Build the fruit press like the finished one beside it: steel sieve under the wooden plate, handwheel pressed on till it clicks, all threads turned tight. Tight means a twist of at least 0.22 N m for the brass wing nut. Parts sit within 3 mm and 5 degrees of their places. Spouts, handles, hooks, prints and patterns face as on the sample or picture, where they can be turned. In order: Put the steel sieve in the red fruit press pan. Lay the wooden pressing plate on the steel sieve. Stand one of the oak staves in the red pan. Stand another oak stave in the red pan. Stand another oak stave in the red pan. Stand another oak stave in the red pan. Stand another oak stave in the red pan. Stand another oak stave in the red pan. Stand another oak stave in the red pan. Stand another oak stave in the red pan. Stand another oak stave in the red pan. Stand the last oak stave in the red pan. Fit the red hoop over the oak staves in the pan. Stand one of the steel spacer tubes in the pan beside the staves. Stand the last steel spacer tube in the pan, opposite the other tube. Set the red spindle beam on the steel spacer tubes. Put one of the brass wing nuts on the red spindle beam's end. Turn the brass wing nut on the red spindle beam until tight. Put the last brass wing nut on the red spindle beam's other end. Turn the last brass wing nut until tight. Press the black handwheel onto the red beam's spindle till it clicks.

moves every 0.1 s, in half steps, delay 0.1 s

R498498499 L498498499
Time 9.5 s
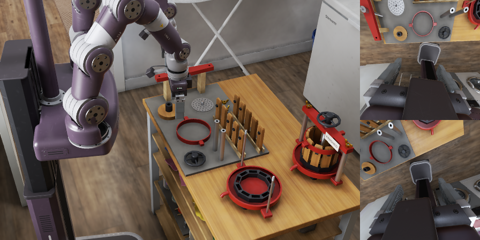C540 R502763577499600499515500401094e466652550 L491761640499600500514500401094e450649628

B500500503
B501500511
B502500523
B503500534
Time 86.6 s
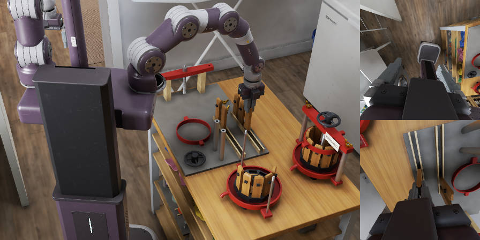C540 R575819646501600501407501464011e540705628 L378761672500600499600500492094e380649629

R509450432
R513466410498502501500
R515480398498504501500
R514492394
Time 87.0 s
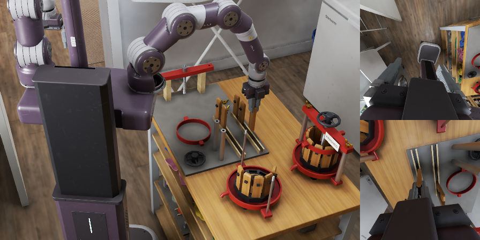C540 R577810631500600500406500465011e541695619 L378761672500600499600500492094e380649629

R516496394498504499500
R516500394498504499500
R516502394498504499500
R514504392498504499500
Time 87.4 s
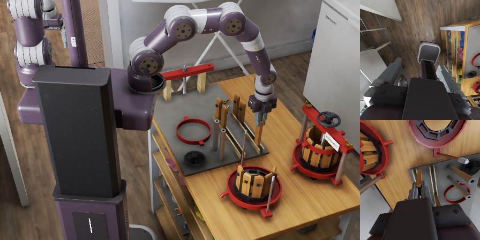C540 R581810610500600500405500468011e543693605 L378761672500600499600500492094e380649629

R516504392498504499500
R516504394500504500500
R516504394
R515504396498502499500
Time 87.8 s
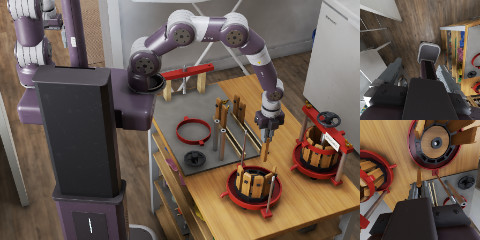C540 R585811588500600501404500471011e545695591 L378761672500600499600500492094e380649629

R513504404
R508502427498502499500
R505500454
R502500478
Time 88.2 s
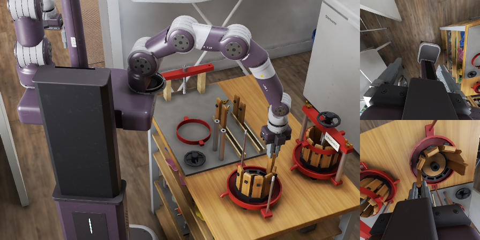C540 R587812570500600501404500472011e546698579 L378761672500600499600500492094e380649629

hold
hold
hold
hold
hold
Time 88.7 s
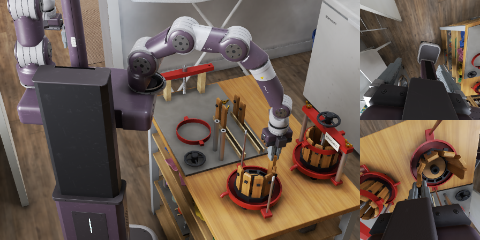C540 R587812568500600500404500472011e546699578 L378761672500600499600500492094e380649629

hold
R499498502
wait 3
R499506498
R499516498
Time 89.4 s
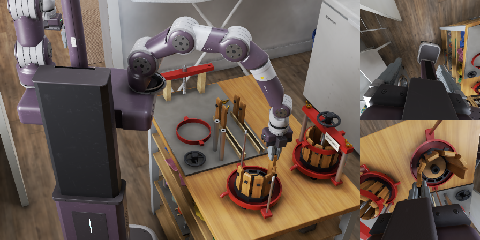C540 R588812569500600500404500472011e546699578 L378761672500600499600500492094e380649629

R499522498
R498524499
R498522501
R498522501
